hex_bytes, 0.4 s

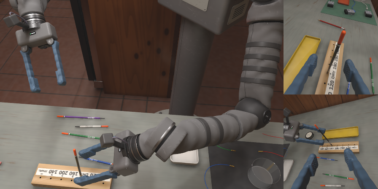R -260 479 465, 25 58 -77, -97 21 -16, 60. L -154 607 281, -83 55 -1, -1 0 100, 60. Camera 728, 0 75 66, 100 0 0

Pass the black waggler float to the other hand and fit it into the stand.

8008018008008008008478028025BE80080080083E
